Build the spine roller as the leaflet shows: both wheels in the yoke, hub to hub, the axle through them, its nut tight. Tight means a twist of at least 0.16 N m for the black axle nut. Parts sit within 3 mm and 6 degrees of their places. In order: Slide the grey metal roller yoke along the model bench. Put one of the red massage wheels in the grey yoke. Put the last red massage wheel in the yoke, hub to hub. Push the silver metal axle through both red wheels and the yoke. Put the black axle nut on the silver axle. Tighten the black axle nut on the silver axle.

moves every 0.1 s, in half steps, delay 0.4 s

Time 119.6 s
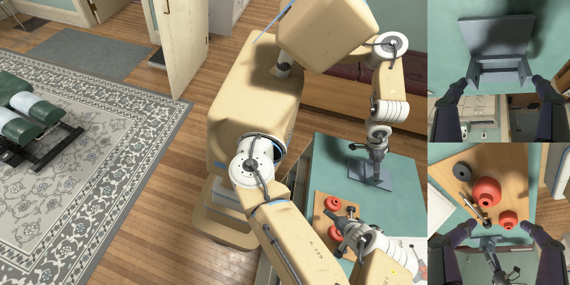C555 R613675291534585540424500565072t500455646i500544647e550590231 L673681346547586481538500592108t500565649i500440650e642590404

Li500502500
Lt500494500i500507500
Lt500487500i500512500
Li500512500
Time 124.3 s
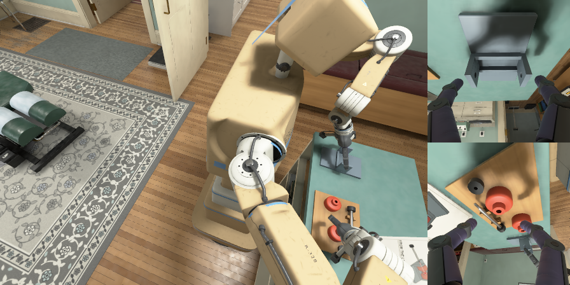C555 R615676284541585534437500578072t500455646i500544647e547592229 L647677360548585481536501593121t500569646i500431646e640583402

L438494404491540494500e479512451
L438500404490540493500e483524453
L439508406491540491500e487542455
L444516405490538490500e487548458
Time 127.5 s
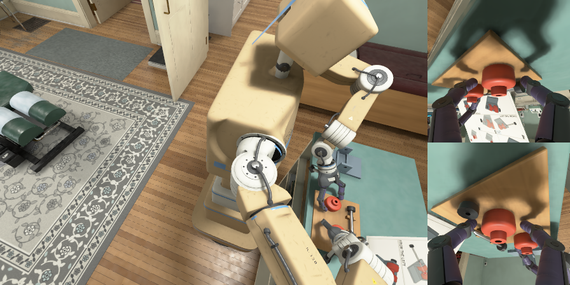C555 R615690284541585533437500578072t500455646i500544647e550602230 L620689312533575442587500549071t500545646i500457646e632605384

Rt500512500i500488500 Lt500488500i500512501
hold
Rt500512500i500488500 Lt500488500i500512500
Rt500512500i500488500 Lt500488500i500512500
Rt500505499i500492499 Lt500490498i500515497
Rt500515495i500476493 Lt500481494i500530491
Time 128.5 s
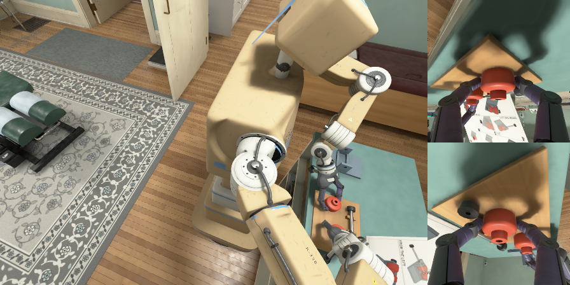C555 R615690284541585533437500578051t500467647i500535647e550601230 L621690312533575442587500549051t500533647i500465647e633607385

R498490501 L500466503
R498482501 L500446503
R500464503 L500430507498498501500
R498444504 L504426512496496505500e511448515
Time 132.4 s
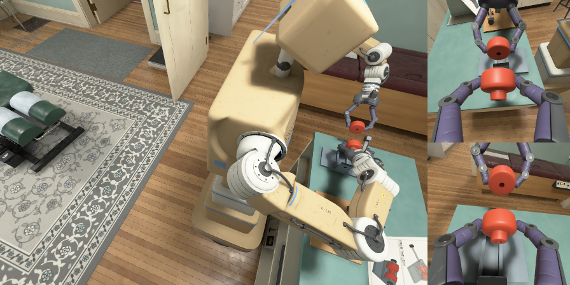C555 R651671365541552575591486461048t500468646i500533646e586626270 L661666388476566429409509539049t500532646i500467647e634604472

R494518499
R496524498
R497528500
R497528500
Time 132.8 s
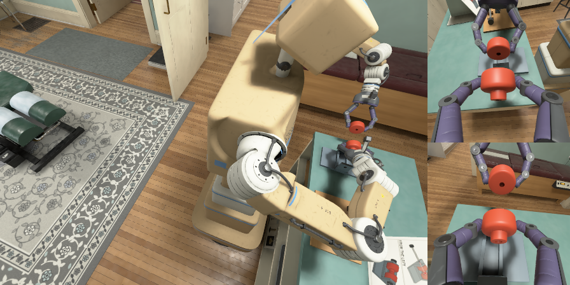C555 R651673365540552575591486461048t500468646i500533646e586627270 L661666388476566429409509539049t500532646i500467647e634604472

R497528500
R497524502
R497520502
R498516501
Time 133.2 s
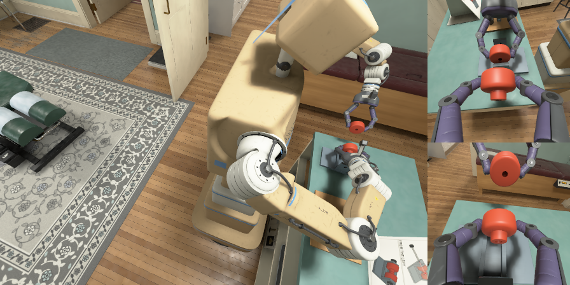C555 R651678365540551576591486461048t500468646i500533646e585630271 L661666388476566429409509539049t500532646i500467647e634604472

R497508500
hold
hold
Rt500523493i500466488
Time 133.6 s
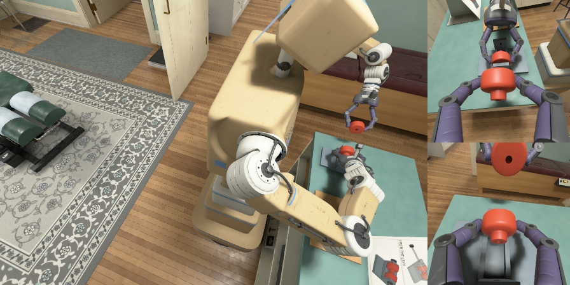C555 R651684365540551576591486461048t500468646i500533646e584634273 L661666388476566429409509539049t500532646i500467647e634604472

Rt500509498i500486497
Rt500499500i500501500
Rt500497500i500503500
Rt500495500i500504500
Rt500489500i500510500
Ri500510500
Rt500494500i500506500
hold
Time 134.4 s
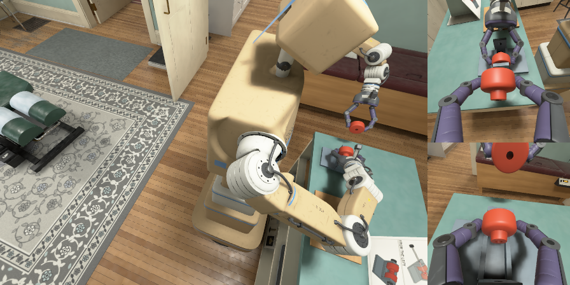C555 R651685365540551576591486461054t500465646i500536647e584634273 L661666388476566429409509539049t500532646i500467647e634604472

hold
R497496500
R497488500e506488501
R497478500 L496496498
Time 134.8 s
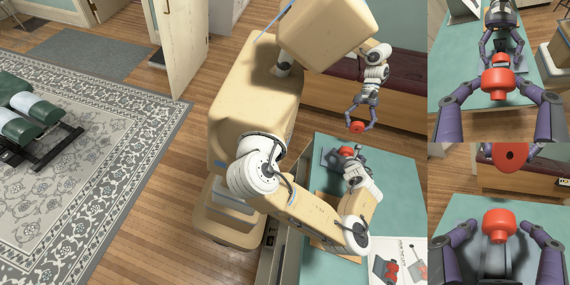C555 R651685365540551576591486461072t500455646i500544647e584634273 L661666388476566429409509539049t500532646i500467647e634604472

R496458498 L492496489
R496440498 L486496478
R493432487499498498500 L477498458
R488434474496498498500 L470500438
R478448449486496495500e497448455 L463500425503500500500
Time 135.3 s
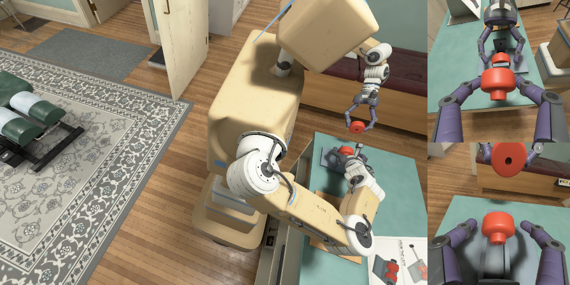C555 R651682365540552576591486461072t500456646i500544647e585632273 L661666387476566429409509539049t500532646i500467647e634604472

R468466425474492492500 L464498423
R461484405462484488500 L463500425e524504458
R457494396453480487500 L464504430
R456498391448476486500 L470512438
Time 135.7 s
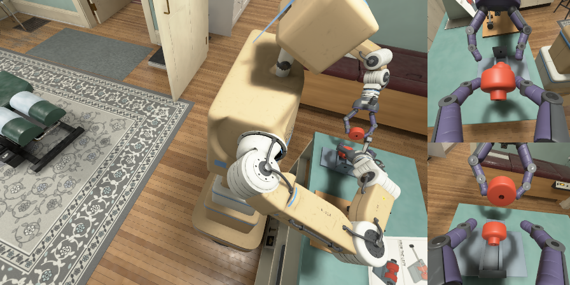C555 R650669361541553575591484462072t500456646i500544647e585626268 L656666377476566429409509540049t500532646i500467647e635606469

R455498390446474487500e481422464 L474518447
R454500388444470491500e478426469 L480516462
R456500388446470494500e479434478 L486510478e502502486
R456500388446468497500 L492504489e501506492
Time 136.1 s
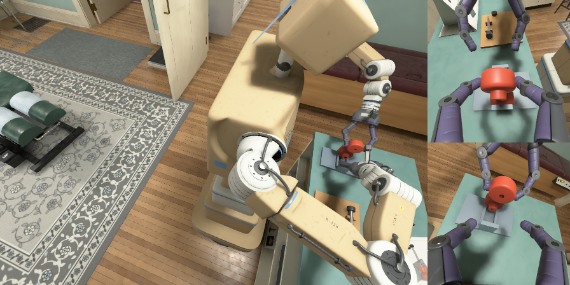C555 R642666341539568561592466479072t500456646i500544647e582613255 L650667361475567430409508540049t500532646i500467647e640607460

R456502391447466499500
R455500390447464501500
R453504391449464507500
R458512394450464509500
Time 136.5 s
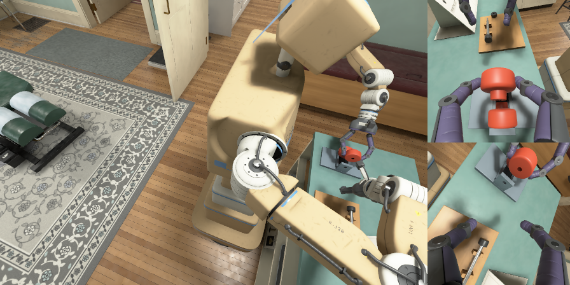C555 R633667317535585540590457513072t500456646i500544647e576598248 L646671354476567430409508540049t500532646i500467647e642610454

R460524400451464511500
R462534409455466513500e507486510
R467540423461470514500e514484517
R477532445471478511500e516486518
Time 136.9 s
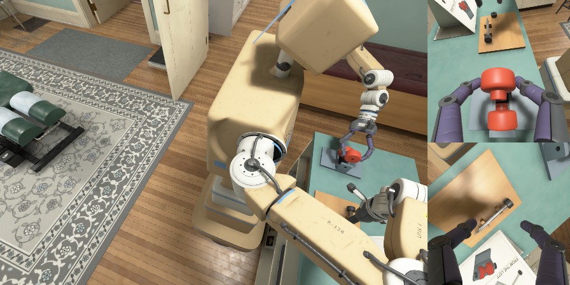C555 R624668293527595514582470549072t500456646i500544647e572589244 L646671354476567430409508540049t500532646i500467647e642611454

R485520469483486507500
R491508487491494504500
R494502495
hold
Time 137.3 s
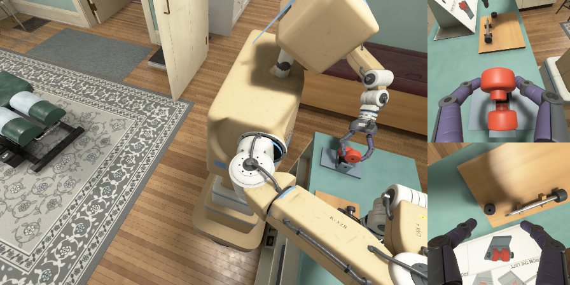C555 R617676274519598490568494573072t500456646i500544647e572585245 L646671354476567430409508540049t500532646i500467647e642611454

hold
hold
hold
R500498503
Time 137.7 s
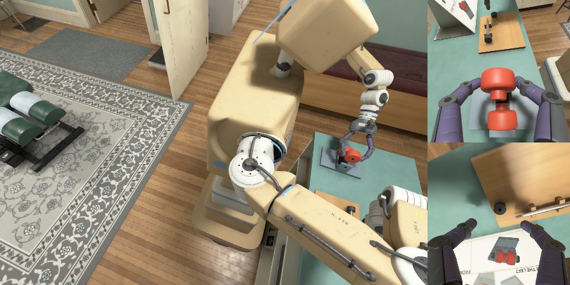C555 R616678271517597485565500576072t500456646i500544647e573585247 L646671354476567430409508540049t500532646i500467647e642611454

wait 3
Rt500511500i500489500 L497504502500498500500
Rt500512500i500488500 L497514502
Rt500511500i500488500 L497522502
Rt500506499i500490498 L497528500
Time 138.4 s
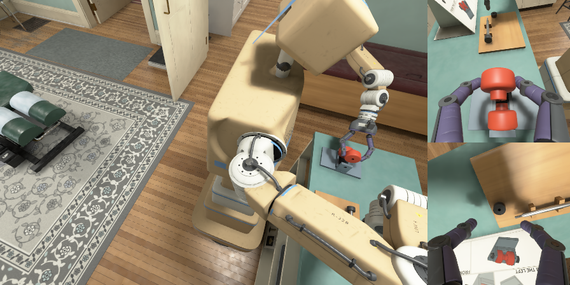C555 R616678271517597485566500575072t500456646i500544647e573585247 L646671354476567430409508540049t500532646i500467647e642611454

Rt500502500i500497500 L497528500
Rt500509499i500488498 L497526500
Rt500500501i500501501 L497524500
L498524501
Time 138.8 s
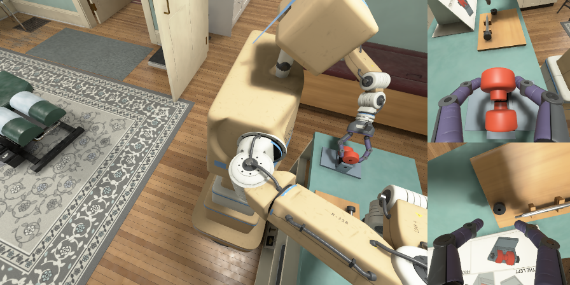C555 R616678271517597485566500576049t500467646i500533647e573585247 L646675354476567429408508539049t500532646i500467647e642612454

L498520501
L497514500
L497506500
Ri500501500
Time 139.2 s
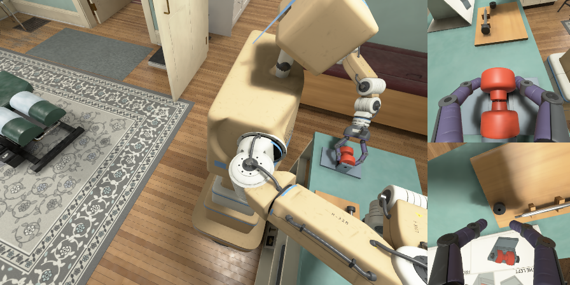C555 R616678271517597485566500576038t500472646i500526646e573585247 L646681354476567429408508539049t500532646i500467647e642616453

hold
hold
hold
hold
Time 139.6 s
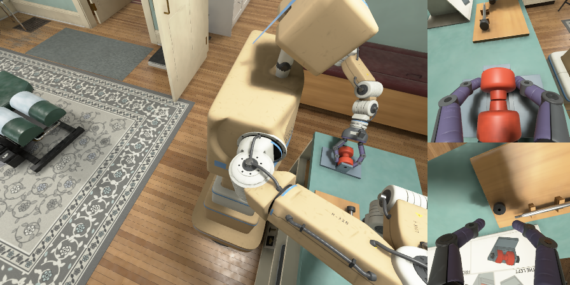C555 R616678271517597485566500576045t500469646i500531647e573585247 L646684354476567429408508539049t500532646i500467647e642618452

L498496501
hold
L498498501
L498498501
hold
Lt500478494i500533489
R498498501500494500500 Lt500493499i500512498
R498498501500488500500 L497494500t500501500i500499500
R497498500502484499500 L496488501t500503500i500497500
R499496498500480497500 L498478501t500504500i500495500
R499496498499482498500 L498458501t500509500i500492500
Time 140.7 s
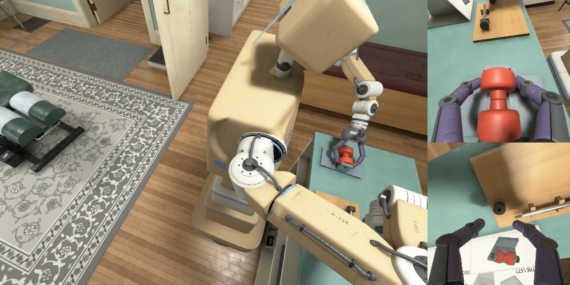C555 R616678271517597485565500576045t500469646i500531647e573585247 L646685354476567429408508539049t500532646i500467647e642618452

R497498500500486500500 L496442498498500501500
L495438486497500502500t500505500i500496500
R497498500500498500500 L493442470495500504500i500499500
L491458443494498505500e515488459
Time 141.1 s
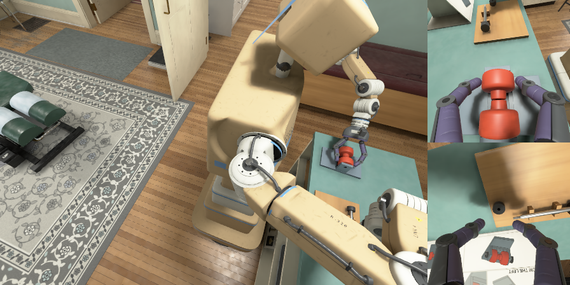C555 R616678271519597488555500584045t500469646i500531647e572585245 L646681354476567429408508539057t500536646i500463647e642617453

L489476419493498507500
L486492402491498509500
L482502392491498509500
L479512392491496509500
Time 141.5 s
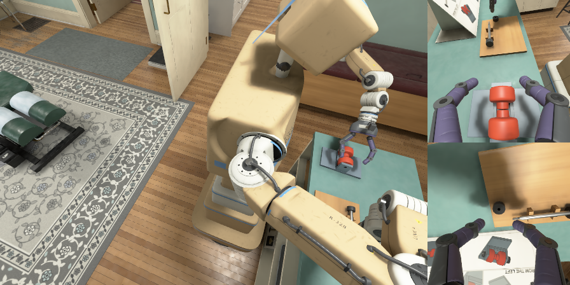C555 R616678271519597488551500586045t500469646i500531647e571585244 L646670350475564428408508538069t500543646i500457647e642613453

R497496502 L477522396489496508500
L476532412490496507500
L476536429492498506500
L479530451495498504500e485524452
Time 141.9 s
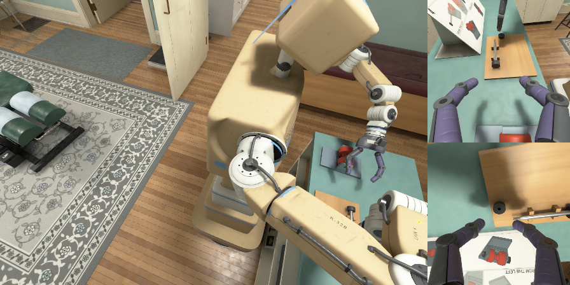C555 R616678271519597488551500586045t500469646i500531647e571585245 L643668328472558424407504537069t500543646i500457647e646615437

L486520473497498502500e491514470
L495508489
hold
hold
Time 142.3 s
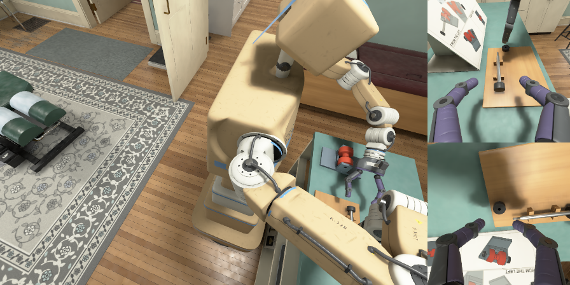C555 R616678271520597488551500586045t500469646i500531647e571585245 L638675310470552420407500536069t500543646i500457647e643624420

L498498504
hold
hold
L498498504
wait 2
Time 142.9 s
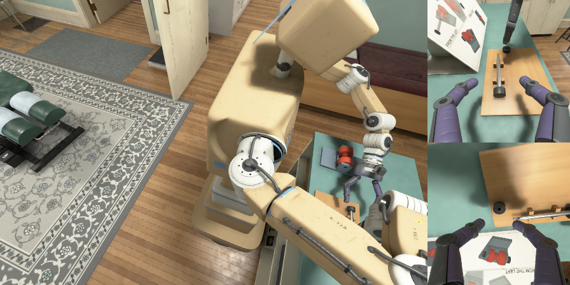C555 R616678271520597488551500586045t500469646i500531647e571585245 L637677307470551419406500535069t500543646i500457647e642625416

L500498503
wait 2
R500506503 L497504502t500490500i500511500
R498516504 L497516502t500493499i500510499
R497528502 L497528500500498500500t500496500i500503500
R497538502 L499536498t500498500i500503500
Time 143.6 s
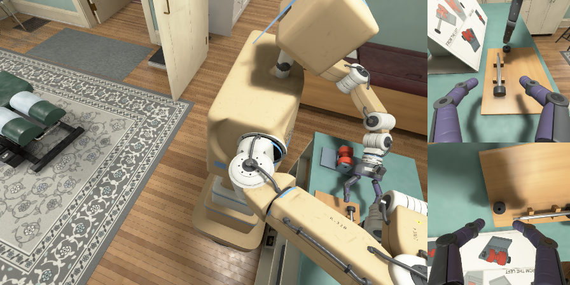C555 R616678271520597488551500586045t500469646i500531647e571585245 L638678308470551419406500535069t500543646i500457647e642626417

R497540502 L498538501t500488498i500517496
R497534502 L497534502t500496500i500504500
R497526502 L498526501t500492499i500512498
R500514503 L498514501t500504501i500493502
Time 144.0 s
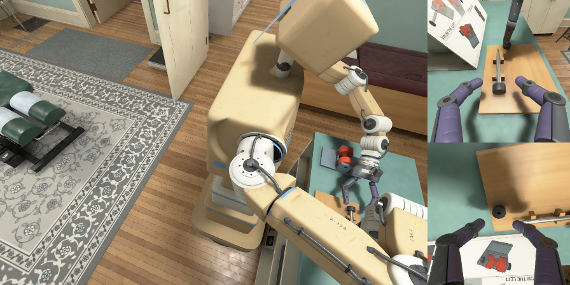C555 R616683271519597488551500586045t500469646i500531647e572588245 L637682307470551419406500534055t500536646i500465647e641628416

R500506503 L497506502
L498500504i500493501
hold
hold
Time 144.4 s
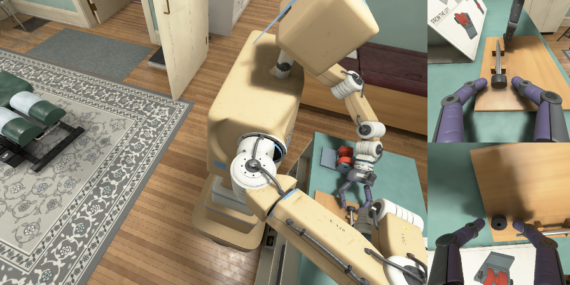C555 R616690271519597489551500586045t500469646i500531647e573593245 L638689307470551419406500534037t500528645i500475645e639632414

Rt500506500i500494500 Lt500495500i500506500
Rt500512500i500488500 Lt500488500i500512500
Rt500513500 Li500512500
Rt500511500i500488500 Lt500488500i500512500
Ri500495500 Lt500497499i500505498
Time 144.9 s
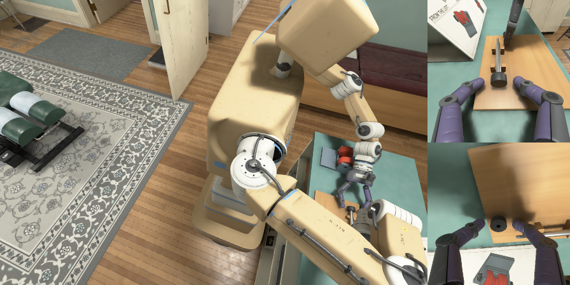C555 R616691272520597489551500586045t500469646i500531647e573594245 L637690307471551419406500534047t500532646i500468647e639632414

Rt500506497i500492497 Lt500489496i500517493
Rt500507497i500490496 Lt500480491i500531485
Rt500510496i500486495 Lt500474487i500536480
Rt500511497i500486496 Lt500475488i500535481
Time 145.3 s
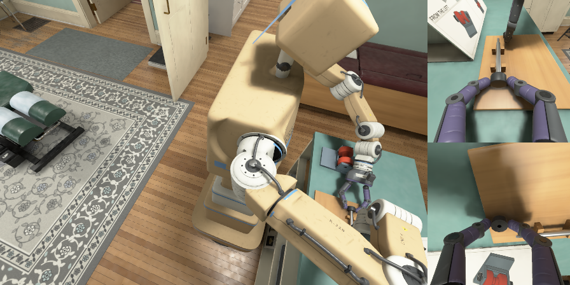C555 R616691272520597489551500586025t500480647i500522647e573594245 L637690307471551419406500534025t500521646i500479647e639632414

Rt500512496i500485495 L498488504t500474487i500535481
R498496504t500513496i500484495 L499476506t500475488
R498488504t500514495i500483494 L501456509
R500476503i500482494e498482501 L505438514e518466519
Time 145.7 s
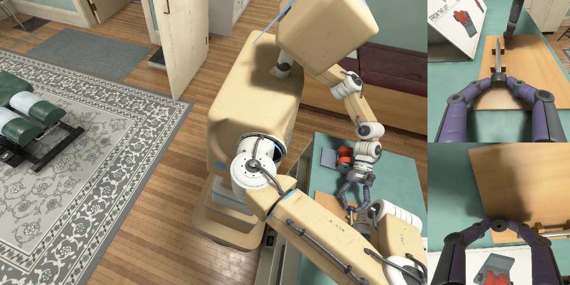C555 R616691271519597488551500586023t500481646i500520646e573594245 L637690307471551419406500534021t500519645i500482645e639632413

R500456503503500498500t500514495i500479493e490468497 L508428524e521460529
R499440506508502497500t500515494i500478492 L511428536e519460540
R502438516517506490500t500516494i500477491 L517442557
R507450530528512485500i500476490 L522464578498502501500
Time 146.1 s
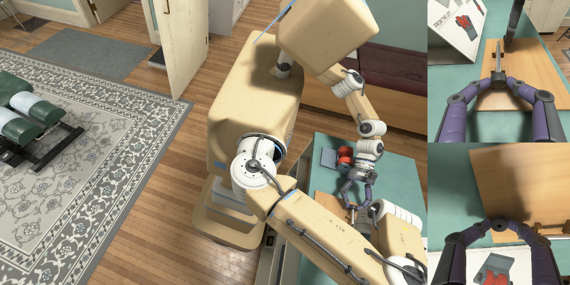C555 R616690272519597488551500586022t500482646i500521647e573593245 L638686308471551419406500534020t500519645i500482645e640630416

R513470549540516481500t500517493i500474489 L530482599498504501500
R521488566551516478500 L535492610496504501500
R523500577558518478500t500519492i500472488 L538498618497504502500e492482587
R523504580559516480500i500471487 L535500617498504501500
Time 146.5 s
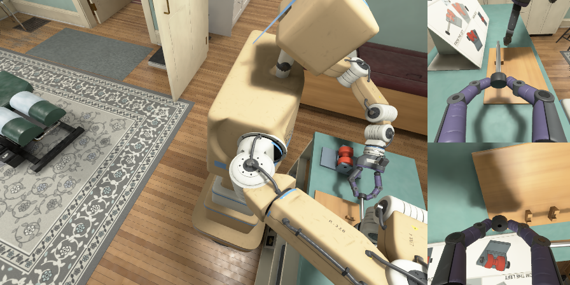C555 R617680273523597494553492585021t500482646i500520647e568587242 L640672315471551419406500534020t500519645i500482645e644622425

R526506580560516481500t500520491i500470486 L534498616498504501500
R526508580562514483500t500521491i500469486 L535498617498504501500
R526510580564512486500t500522490i500468485e486578501 L538500618497504502500
R526510580565510488500i500467484 L537500616497504502500
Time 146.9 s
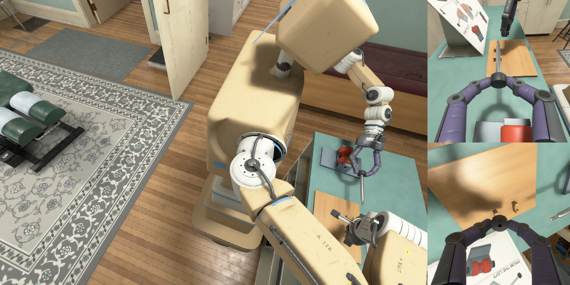C555 R621676287538590523559457569021t500482646i500520647e558594234 L648670338470550419406500535020t500519645i500482645e643619444

R526512580566508489500t500523489i500466483 L537500616498504501500
R526514580565506490500 L535498617
R525516578561502493500t500512495i500481491 L535498617
R524522574558500495500t500491504i500510505 L536500615498502501500
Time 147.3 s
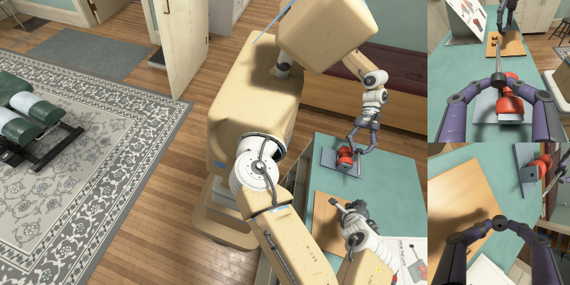C555 R627678305550568554559428536020t500483646i500520647e553609232 L655670363468549419407500537020t500519645i500482645e639615460

R516520553541500495500 L525502586
Ri500509504 L511500539500502500500
R496502505
hold
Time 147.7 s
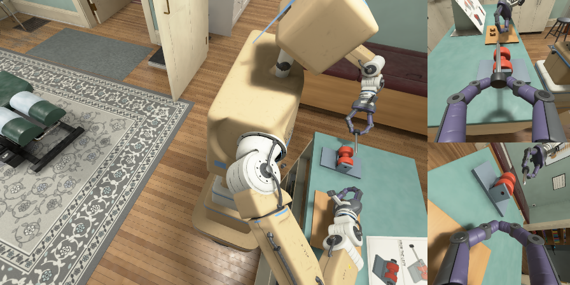C555 R633680322555535576556417498000t500494642i500505641e555628238 L663670388467548419408500538020t500519645i500482645e636611467

hold
hold
hold
hold
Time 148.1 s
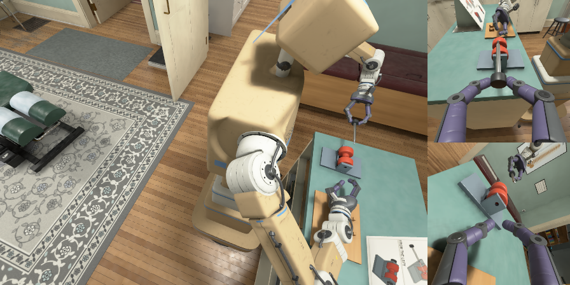C555 R636682329556520581554418483012t500485646i500514646e556637244 L667671399466547419408500539020t500519645i500482645e637608466

hold
hold
hold
hold
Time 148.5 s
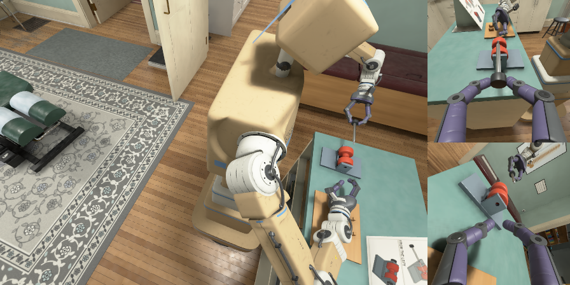C555 R636682329556520581554418483012t500485646i500514646e556638244 L667671399465547419408500539020t500519645i500482645e637608466

hold
hold
hold
hold
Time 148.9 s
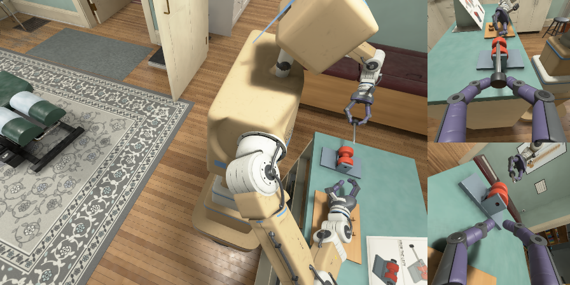C555 R636682329556520581554418483012t500485646i500514646e556638244 L667671399465547419408500539020t500519645i500482645e637608466

hold
hold
hold
hold
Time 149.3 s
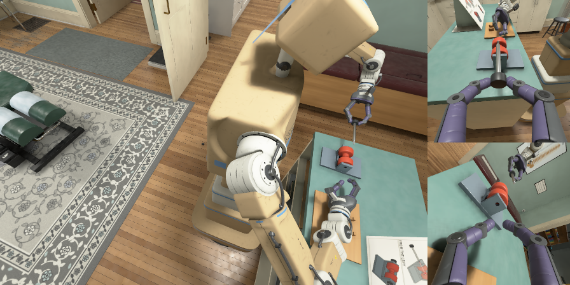C555 R636682329556520581554418483012t500485646i500514646e556638244 L667671399465547419408500539020t500519645i500482645e637608466

hold
L499500508
L501506519
L507520530
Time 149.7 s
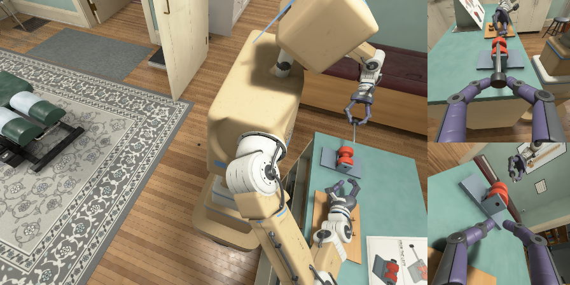C555 R636682329556520581554418483012t500485646i500514646e556638244 L667671399465547419408500539020t500519645i500482645e637608466

L509532533498500501500
L504542522
L497546507
L494536499
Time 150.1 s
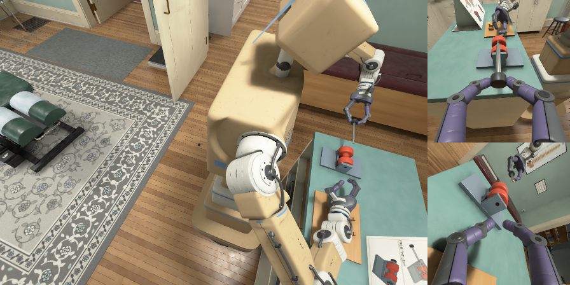C555 R636682329556520581554418483012t500485646i500514646e556638244 L667672401465547419408500539020t500519645i500482645e637608466

L495524496
L495508496
hold
L497496500
